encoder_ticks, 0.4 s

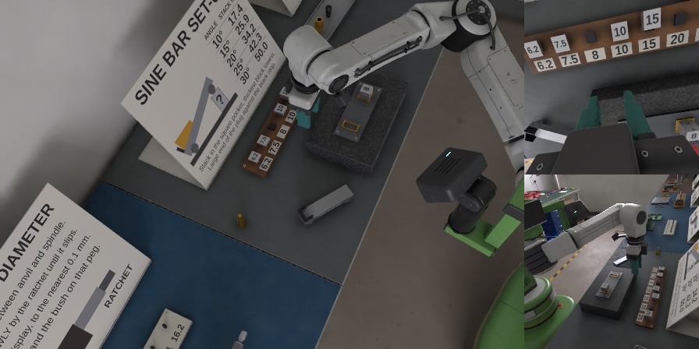R joints 34 110 -78 100 112 -98 60, 843 109 93, -1 0 -100, 17 -98 0, 36. Torso joints 126. Camera 454 698 1175, 32 -33 -89, -81 -58 -7
2430,3301,1157,3183,3325,937,2728,36,126

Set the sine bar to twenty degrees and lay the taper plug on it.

2255,3285,1092,3013,3279,941,2716,36,125
